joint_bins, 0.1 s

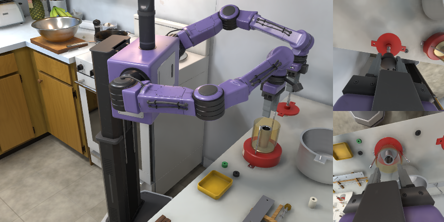R joints 95 8 99 70 48 125 38, 537 18 1041, 0 0 -100, 34 94 0, 50. L joints 123 34 46 69 -28 -95 30, 612 294 1024, 0 0 -100, -35 -94 0, 40. Torso joints 744. Base. Camera 528 -1101 1662, -29 81 -51, 94 34 0

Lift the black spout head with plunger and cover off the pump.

128 128 128 129 128 128 128 135 126 128 127 129 125 132 127 83 128 128 128 128
